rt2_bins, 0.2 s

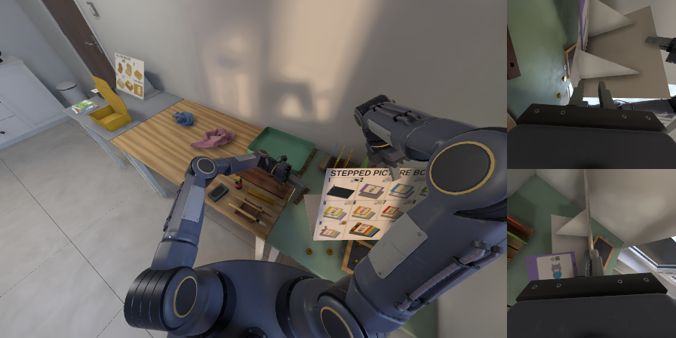R 404 -410 1102, -31 -57 -76, -90 -7 42, 3. L 472 -167 915, -59 -80 -9, -6 -7 100, 26. Base. Head 4 50. Camera 51 4 1519, 64 5 -77, 7 -100 0

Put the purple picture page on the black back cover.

0 123 135 134 128 128 152 255 128 128 128 128 128 128 195 128 128 128 128 128
